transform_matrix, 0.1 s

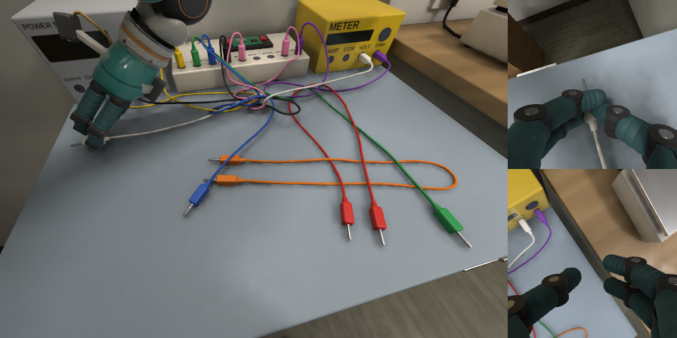R 451 -420 230, 14 -31 -94, -51 -84 20, 19, tips 0 -19 146, 12 18 147, -12 17 147. L 466 157 23, -9 73 -68, 93 -18 -32, 0, tips 0 7 143, 12 3 141, -12 -12 147. Base. Head -15 52. Camera 181 -19 233, 59 -15 -79, -25 -97 0
right matrix: 0.851 -0.506 0.138 0.451 -0.448 -0.838 -0.312 -0.420 0.274 0.203 -0.940 0.230; gripper: 0.019; thumb: 0.000 -0.019 0.146; index: 0.012 0.018 0.147; middle: -0.012 0.017 0.147
left matrix: 0.351 0.932 -0.093 0.466 0.659 -0.175 0.731 0.157 0.665 -0.318 -0.676 0.023; gripper: 0.000; thumb: 0.000 0.007 0.143; index: 0.012 0.003 0.141; middle: -0.012 -0.012 0.147
base: 0.000 0.000 0.000
head: -0.254 0.913

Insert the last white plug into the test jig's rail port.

right matrix: 0.851 -0.507 0.139 0.451 -0.448 -0.838 -0.312 -0.420 0.274 0.203 -0.940 0.230; thumb: 0.000 -0.018 0.145; index: 0.012 0.017 0.146
left matrix: 0.349 0.932 -0.093 0.466 0.659 -0.174 0.732 0.157 0.666 -0.317 -0.675 0.036; thumb: 0.000 -0.011 0.133; index: 0.012 0.010 0.137; middle: -0.012 0.012 0.135
head: -0.251 0.912
